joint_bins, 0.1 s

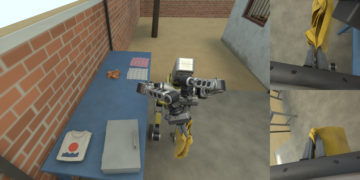R joints 128 12 -97 53 -65 70 63, 594 -7 364, 55 42 -72, -14 -81 -57, 5. L joints 140 3 -97 61 109 -106 43, 458 21 366, 41 18 -89, -16 -95 -26, 5. Torso joints 240. Base. Camera 1028 -184 1013, -75 -14 -65, -18 98 -1

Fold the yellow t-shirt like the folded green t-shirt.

128 128 128 128 128 128 128 10 128 128 128 129 128 128 128 11 128 149 128 128
